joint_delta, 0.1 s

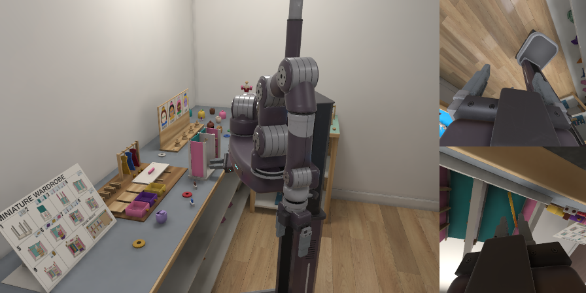R joints 114 97 3 102 -86 -79 127, 164 -489 73, 90 -39 -21, 25 84 -49, 24. L joints 95 -2 53 126 1 3 -77, 43 374 206, 0 0 -100, 33 -94 1, 94. Torso joints 843. Base. Camera 388 1180 867, -15 -91 -38, -99 16 -1

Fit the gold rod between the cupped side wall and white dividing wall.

R493501500498507497501500 L500500500500500500500500 B500500500
